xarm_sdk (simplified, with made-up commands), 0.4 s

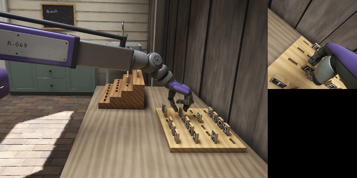R 760 285 53, 11 0 -99, 99 0 11, 21, tips 15 30 122, 24 66 123, 7 65 123, -9 31 78, -18 32 70. Base. Camera 526 -543 382, 5 96 -29, 100 -4 3
arm.set_servo_cartesian([760.0, 284.5, 53.3, 174.0, 0.0, 89.8])
arm.set_gripper_position(191)
arm.move_thumb(15.0, 29.5, 122.0)
arm.move_index(23.9, 65.6, 122.9)
arm.move_middle(6.6, 65.3, 122.6)
arm.move_ring(-8.8, 31.3, 77.9)
arm.move_little(-18.2, 32.2, 70.2)
base.move(0.0, 0.0, 0.0)

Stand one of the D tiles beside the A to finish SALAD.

arm.set_servo_cartesian([760.0, 284.5, 53.4, 174.0, 0.0, 89.8])
arm.set_gripper_position(46)
arm.move_thumb(16.2, 40.1, 122.3)
arm.move_index(21.4, 59.5, 122.0)
arm.move_middle(4.0, 59.2, 123.4)
arm.move_ring(-8.9, 31.2, 76.9)
arm.move_little(-17.9, 32.5, 70.9)
base.move(-0.1, 0.0, 0.0)
